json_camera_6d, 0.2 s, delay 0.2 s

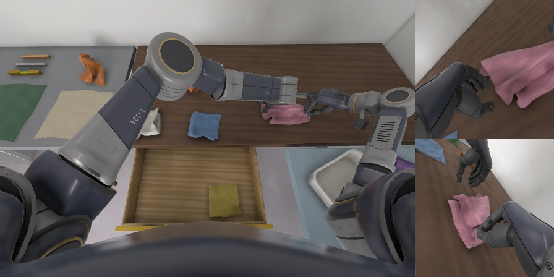R 399 -107 669, -17 29 94, -70 -71 9, 0, tips 17 42 125, 22 49 125, 8 52 127, -13 47 121, -28 49 109. L 226 -132 684, 0 45 89, -11 89 -45, 30, tips 15 -24 124, 21 -69 125, 4 -69 125, -12 -70 121, -27 -72 109. Base. Head 0 63. Camera 1412, 0 -45 -89
{"right": {"position": [0.399, -0.107, 0.669], "rotation": [-0.695, 0.641, -0.325, -0.697, -0.711, 0.090], "gripper": 0.000, "thumb": [0.017, 0.042, 0.125], "index": [0.022, 0.049, 0.125], "middle": [0.008, 0.052, 0.127], "ring": [-0.013, 0.047, 0.121], "little": [-0.028, 0.049, 0.109]}, "left": {"position": [0.226, -0.132, 0.684], "rotation": [0.993, 0.103, -0.049, -0.114, 0.888, -0.446], "gripper": 0.030, "thumb": [0.015, -0.024, 0.124], "index": [0.021, -0.069, 0.125], "middle": [0.004, -0.069, 0.125], "ring": [-0.012, -0.070, 0.121], "little": [-0.027, -0.072, 0.109]}, "base": [0.000, 0.000, 0.000], "head": [0.001, 1.101]}

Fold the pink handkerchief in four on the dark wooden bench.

{"right": {"position": [0.399, -0.106, 0.672], "rotation": [-0.641, 0.685, -0.345, -0.728, -0.686, -0.009], "gripper": 0.000, "thumb": [0.021, 0.082, 0.101], "index": [0.018, 0.027, 0.114], "middle": [0.005, 0.038, 0.119], "ring": [-0.012, 0.047, 0.122], "little": [-0.028, 0.050, 0.109]}, "left": {"position": [0.243, -0.129, 0.704], "rotation": [1.000, 0.021, -0.013, -0.024, 0.894, -0.447], "gripper": 0.030, "thumb": [0.015, -0.024, 0.124], "index": [0.021, -0.069, 0.125], "middle": [0.004, -0.069, 0.125], "ring": [-0.012, -0.070, 0.121], "little": [-0.027, -0.072, 0.109]}, "base": [0.000, 0.000, 0.000], "head": [0.000, 1.101]}
